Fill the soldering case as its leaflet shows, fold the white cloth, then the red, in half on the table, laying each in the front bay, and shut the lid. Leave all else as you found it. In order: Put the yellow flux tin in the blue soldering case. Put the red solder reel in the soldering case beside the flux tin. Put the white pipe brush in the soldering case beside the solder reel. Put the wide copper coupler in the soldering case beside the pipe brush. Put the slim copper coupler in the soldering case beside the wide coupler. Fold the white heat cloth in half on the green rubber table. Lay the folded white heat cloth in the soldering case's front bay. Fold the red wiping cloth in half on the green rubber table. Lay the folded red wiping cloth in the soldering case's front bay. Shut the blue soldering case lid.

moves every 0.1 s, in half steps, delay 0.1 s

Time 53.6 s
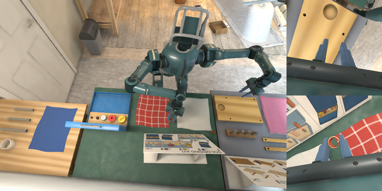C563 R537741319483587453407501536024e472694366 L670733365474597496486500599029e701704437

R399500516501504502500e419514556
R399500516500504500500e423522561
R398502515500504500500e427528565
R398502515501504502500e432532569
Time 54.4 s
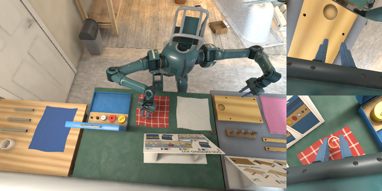C563 R491741326480587454409500541024e442707397 L670733365474597496486500599029e701704437

R399498512498504501500
R398500515498504501500
R398500515500504500500
R397500513500504500500
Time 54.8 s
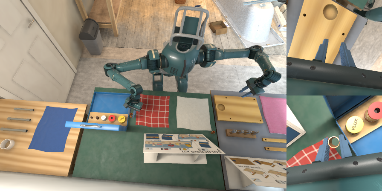C563 R468741329478586455410500544024e436716412 L670733365474597496486500599029e701704437

R399500512501504502500
R399500512501506502500
R399498512
R397498513498504501500e499526536
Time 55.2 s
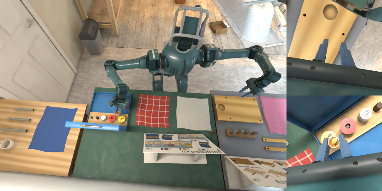C563 R446741332477587456412500547024e434722423 L670733365474597496486500599029e701704437

R397500513498504501500e501528528
R399500512498504501500
R399502512500504500500
R403510514500504500500
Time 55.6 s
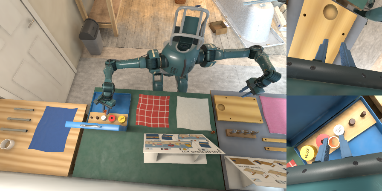C563 R423741336476587456413500549024e434726428 L670733365474597496486500599029e701704437

R428526510
R457542506
R481530503499502503500
R496510500
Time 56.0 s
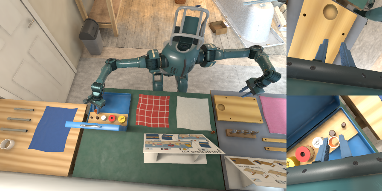C563 R409748338475587457413500550024e435727431 L670733365474597496486500599029e701704437

hold
R500500500
R501500497
R500502486
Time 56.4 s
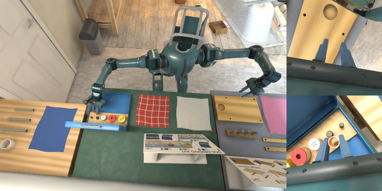C563 R409748338474586457414500551024e435727431 L670733365474597496486500599029e701704437

R499506472
R500506467
R500506469
R500510481
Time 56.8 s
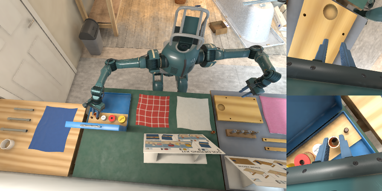C563 R408750331474587457414499551024e434724426 L670733365474597496486500599029e701704437

R500512493
R500514500
R501516502
R500516500499500498500
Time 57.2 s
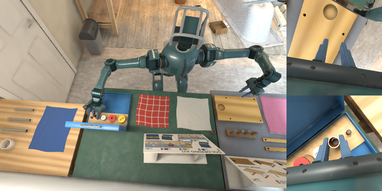C563 R409753331474586457414499551024e434724426 L670733365474597496486500599029e701704437

R500514500e500508500
R500514500
R500514500
R500510500
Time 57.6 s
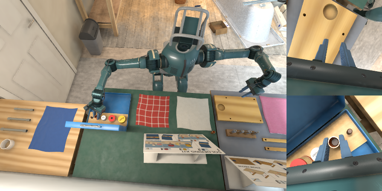C563 R408756331475586457414500551024e434725427 L670733365474597496486500599029e701704437

hold
R500502500
hold
R500502500502500499510
R500502500502500499507
R500502500500500500500
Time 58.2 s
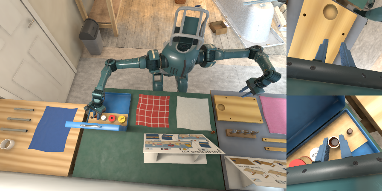C563 R408756331475587457414500551029e434725426 L670733365474597496486500599029e701704437

hold
R500496500
R500476500
R504454500500500500515
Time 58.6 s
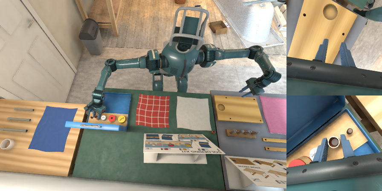C563 R408756331475587457414500551031e434725426 L670733365474597496486500599029e701704437

R524440497500496500500
R550440492500492500500
R579462490500488500500
R599486487501484502500
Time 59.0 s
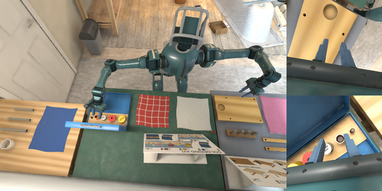C563 R416743329477586455412500547046e434723424 L670733365474597496486500599029e701704437

R603500487501482502500
R606502488502482499500
R606502488501482497500
R606502488499482498500
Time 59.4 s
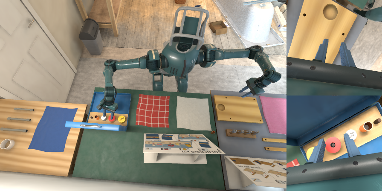C563 R439743326482587453406500535046e434721420 L670733365474597496486500599029e701704437

R606502488500482500500
R606500488502482499500
R606500488502482499500
R604500489500482500500e513474454
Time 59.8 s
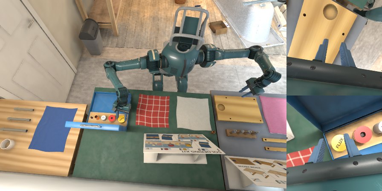C563 R463743323489587451402500522046e436717412 L670733365474597496486500599029e701704437

R604502489500482500500e517468452
R604502489499482498500e519468448
R604500489499482498500e524466445
R606500488502482499500
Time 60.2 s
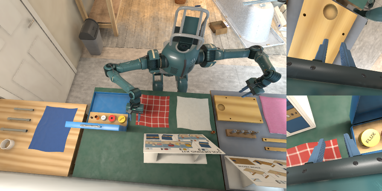C563 R486743320496586450400500508046e440709400 L670733365474597496486500599029e701704437

R604500489500482500500
R603502487500484500500
R603500487500484500500
R606500488500482500500
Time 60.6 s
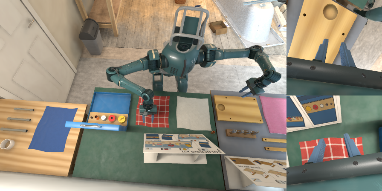C563 R510743317502587450400499496046e449702385 L670733365474597496486500599029e701704437

R606500488499482498500e557470440
R603500487499482498500e562470444
R603500487500482500500
R606500488500482500500
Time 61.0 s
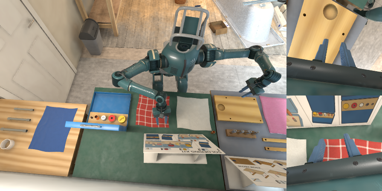C563 R533743314509587451402499482046e463697372 L670733365474597496486500599029e701704437

R606500488499482498500
R604500489499482498500
R603500487500482500500e579490460
R605500486500482500500e585486465
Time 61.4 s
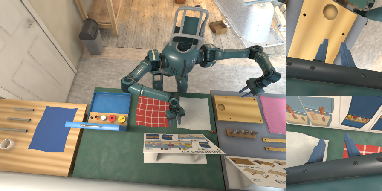C563 R557743311515587453405500469046e480694362 L670733365474597496486500599029e701704437

R606500488500482500500
R604500489499482498500
R603500487499482498500
R605498486499484498500
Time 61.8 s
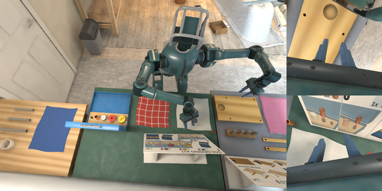C563 R580743308522587455410500456046e499694356 L670733365474597496486500599029e701704437

R606500488499484498500
R606498488499482498500
R606500488498482501500
R603502487498482501500
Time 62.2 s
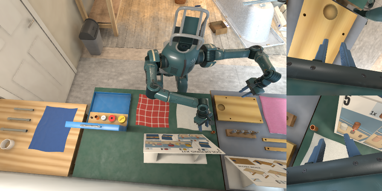C563 R603743305528587459417500445046e521698354 L670733365474597496486500599029e701704437

R590518488499484498500
R567532491499488498500
R536524494
R511508498
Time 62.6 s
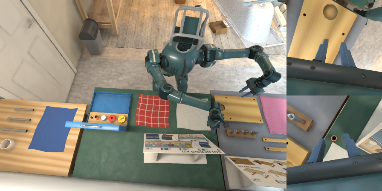C563 R621748303531587462423500436046e536703356 L670733365474597496486500599029e701704437

R499500498
R499500498
R499504498
R498526497
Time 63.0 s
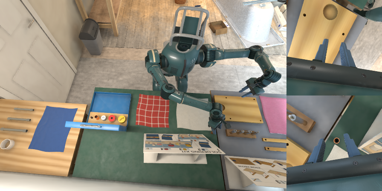C563 R621749303532587462423500436046e536703356 L670733365474597496486500599029e701704437

R496550493499500498486
R497550495
R499538498500500500500
R500532500
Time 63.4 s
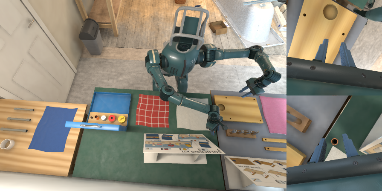C563 R621758302532586461423500436032e535708355 L670733365474597496486500599029e701704437

R500528500
R500516500
hold
hold
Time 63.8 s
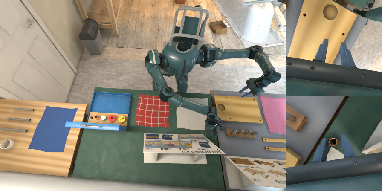C563 R621762302532586461423500436032e535710355 L670733365474597496486500599029e701704437

R500500500500500500479
hold
hold
hold
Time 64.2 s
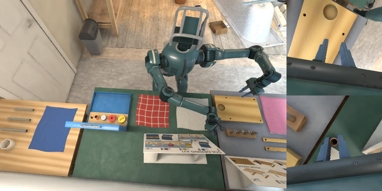C563 R621762302532586461423500436017e535710355 L670733365474597496486500599029e701704437

hold
R500500500500500500493
R500500500500500500504
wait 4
R500468500
R497434499
R482416502500502500500
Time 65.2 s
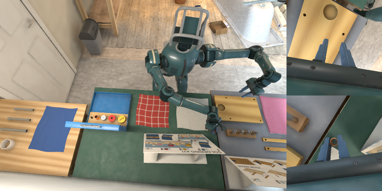C563 R621755302532586461423500436017e535707355 L670733365474597496486500599029e701704437

R463418505500504500500
R434444511500510500500
R407476514501516502500e410464493
R394494515503518501500e401472496
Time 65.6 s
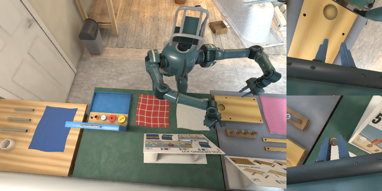C563 R607743304529586458418500442017e521698354 L670733365474597496486500599029e701704437

R392500516503518501500e400480502
R392504516501518502500
R392504516501516502500
R391504515500516500500
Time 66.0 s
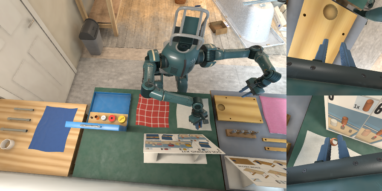C563 R583743308524586455412500453017e499694356 L670733365474597496486500599029e701704437

R389504516502518499500
R392504516503518501500
R392504516501518502500e416498536
R392502516501518502500
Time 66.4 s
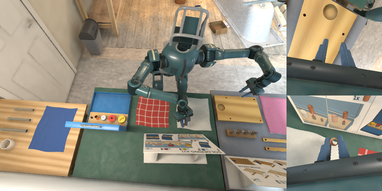C563 R560743311518586452406500466017e479694362 L670733365474597496486500599029e701704437

R392502516501516502500
R392502516501516502500
R392502516500518500500
R394502515500518500500
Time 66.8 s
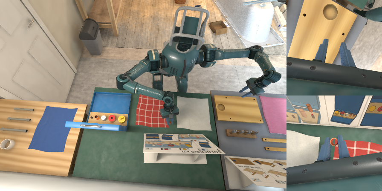C563 R536743315511586451402500478017e461698373 L670733365474597496486500599029e701704437

R394502515503516501500e434518563
R394502515503516501500
R394500515500518500500
R394500515500518500500
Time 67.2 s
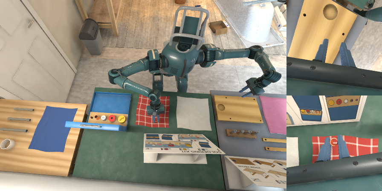C563 R512743319505586450400501491017e447703388 L670733365474597496486500599029e701704437

R394500515500518500500
R395500514500516500500
R395500514501516502500
R394500515501518502500
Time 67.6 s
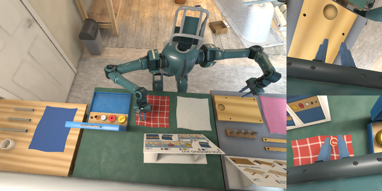C563 R488743322499587450400501503017e438712403 L670733365474597496486500599029e701704437

R394500515498518501500
R394502515498518501500
R394500515500518500500
R393500513500516500500
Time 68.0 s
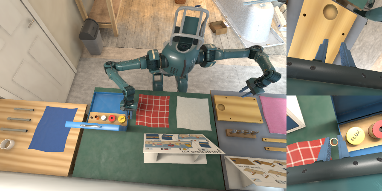C563 R464743326492586450401501517017e435719417 L670733365474597496486500599029e701704437

R394500515501516502500e497528540
R394500515501518502500e499526532
R395500514500518500500e499522529
R394500515498518501500e500516526
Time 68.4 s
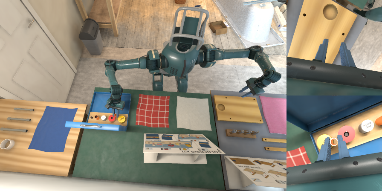C563 R440744330486587452404501529017e434724425 L670733365474597496486500599029e701704437

R392500516499518503500e501512516
R391500515500516500500
R392500516500516500500
R392502516501518502500
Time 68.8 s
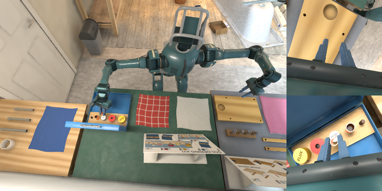C563 R416744334480587454409501541017e434726428 L670733365474597496486500599029e701704437

R398506515499518503500
R421524510498514501500
R448538507498508501500
R473528503e501512502
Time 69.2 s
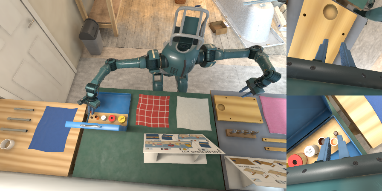C563 R399749337475587457413500550017e434726429 L670733365474597496486500599029e701704437

R491510501500502500500e501508497
R500500500
hold
hold
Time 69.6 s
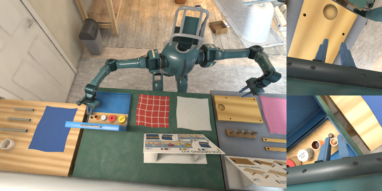C563 R398750337475587457414500551017e434727428 L670733365474597496486500599029e701704437

hold
R500502488
R501502478
R502502473
R501504476
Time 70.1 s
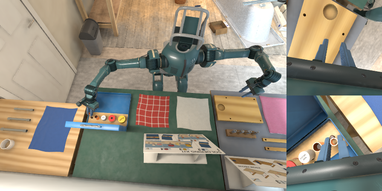C563 R398751334475587457414501551017e434725425 L670733365474597496486500599029e701704437

R500508486
R500512496
R500514500
R500516500
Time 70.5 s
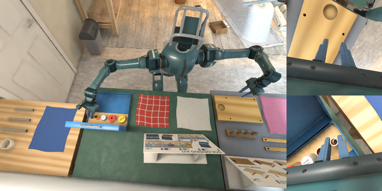C563 R398752332475587457414500551017e434724424 L670733365474597496486500599029e701704437

R500518500
R502516499
R502516499
R502514499
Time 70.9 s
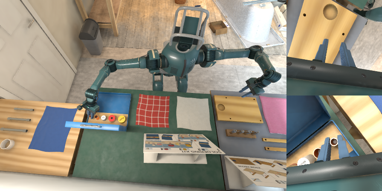C563 R398756332475587457414500551017e434724425 L670733365474597496486500599029e701704437

hold
R500504500
hold
hold
R500504500502500499510 L462500484500506500500
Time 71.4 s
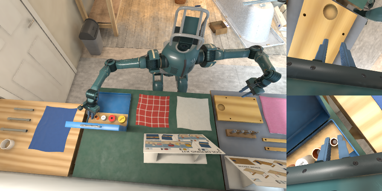C563 R398757332474586457414500551017e434724426 L670733365474597496486500599029e701704437

R500500500502500499507 L423500468500510500500
R499480498 L408502463502510499500e481456448
R503454501500500500506 L409502465500510500500
R520436502500494500500 L409500465498512501500
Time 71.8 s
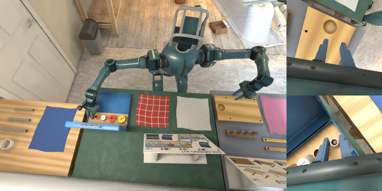C563 R398752332475587457414500551028e434724424 L652733358475597499494500600029e697696426

R543432504501488502500 L409502465498510501500
R573452506502476503500 L409502465500510500500e463464438
R595478508504466502500 L409502465500510500500e458464437
R605492512506462501500 L409500465498510501500e455470436
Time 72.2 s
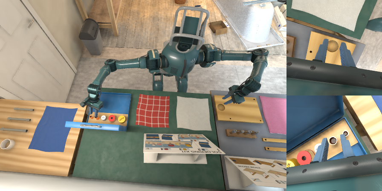C563 R413742333481587455406498535030e434724426 L632734351475597501502500600029e689688412

R607496513507462503500e500512507 L416502468499510503500e455478441
R609496512507464503500 L449500480
R609498512506464501500 L484500494
R610496513506462501500
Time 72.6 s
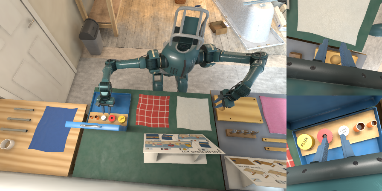C563 R436741335491589454400495508030e434725427 L621734346474597502506500600029e683685404

R610496513506462501500
R609498512506462501500
R607496513506462501500
R607496513507464503500
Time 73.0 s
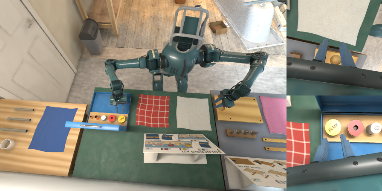C563 R460740337502590457402493479030e434723424 L621734346474597502506500600029e683685404

R607496513507464503500
R606496514506464501500
R606496514506462501500
R606494514506462501500
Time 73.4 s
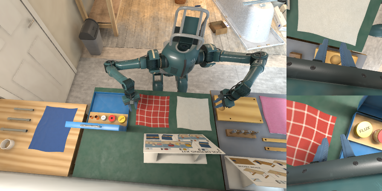C563 R484738340512592463412492453030e435717415 L621734346474597502506500600029e683685404

R606494514506464501500
R606496514506464501500e523456438
R603496513507464503500e527446438
R603492513506464501500
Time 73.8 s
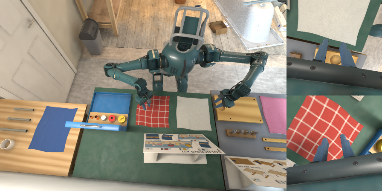C563 R508737342519594471429493430030e440707401 L621734346474597502506500600029e683685404

R604494515506464501500
R604496515506464501500
R603494513506464501500
R603494513504464502500
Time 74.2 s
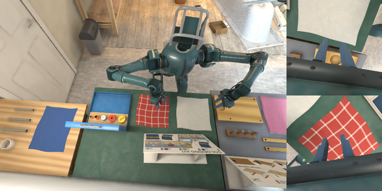C563 R531736345524595481451495413030e450698385 L621734346474597502506500600029e683685404

R603494513504464502500e570460435
R603494513506464501500e577462439
R603494513506464501500e584470442
R603494513506464501500
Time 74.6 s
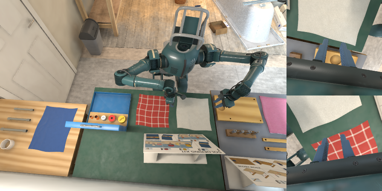C563 R554735348526596492477498403030e468690371 L621734346474597502506500600029e683685404

R596494513504466502500
R557496509503478501500
R518498503
hold
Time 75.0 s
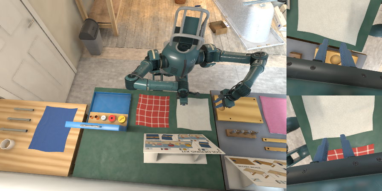C563 R568734350526597499493500400030e480688364 L621734346474597502506500600029e683685404

hold
hold
hold
R499500498
R499500498
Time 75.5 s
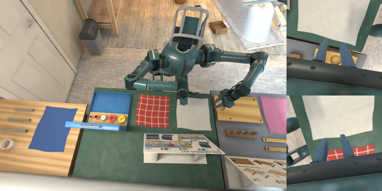C563 R568734350526597498493500400030e480688364 L621734346474597502506500600029e683685404

hold
hold
R503528527 L498528527500502500500
R508554554500502500500 L496556554500504500500
R513564565500504500500 L497566566
